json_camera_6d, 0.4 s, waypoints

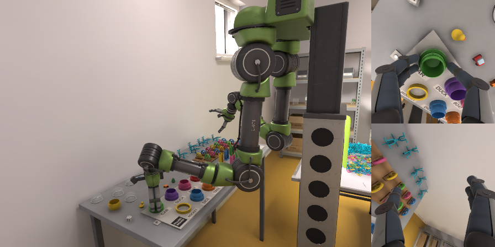R 201 -18 1493, -53 31 79, -33 -93 15, 126, tips 0 -75 146, 12 74 147, -12 74 147. L -123 321 910, 6 98 21, -18 -20 96, 55, tips 0 37 145, 12 -35 147, -12 -36 147. Base. Camera 532, -6 -98 -21
{"right": {"position": [0.201, -0.018, 1.493], "rotation": [-0.784, 0.182, -0.594, -0.327, -0.934, 0.145], "gripper": 0.126, "thumb": [0.000, -0.075, 0.146], "index": [0.012, 0.074, 0.147], "middle": [-0.012, 0.074, 0.147]}, "left": {"position": [-0.123, 0.321, 0.910], "rotation": [-0.982, 0.098, -0.161, -0.178, -0.195, 0.965], "gripper": 0.055, "thumb": [0.000, 0.037, 0.145], "index": [0.012, -0.035, 0.147], "middle": [-0.012, -0.036, 0.147]}, "base": [0.000, 0.000, 0.000]}

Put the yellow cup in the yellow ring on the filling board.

{"right": {"position": [0.201, -0.018, 1.493], "rotation": [-0.784, 0.181, -0.594, -0.326, -0.934, 0.146], "gripper": 0.126, "thumb": [0.000, -0.075, 0.146], "index": [0.012, 0.074, 0.147], "middle": [-0.012, 0.074, 0.147]}, "left": {"position": [-0.141, 0.289, 0.906], "rotation": [-0.982, 0.097, -0.161, -0.178, -0.195, 0.964], "gripper": 0.057, "thumb": [0.000, 0.037, 0.145], "index": [0.012, -0.036, 0.147], "middle": [-0.012, -0.037, 0.147]}, "base": [0.000, 0.000, 0.000]}
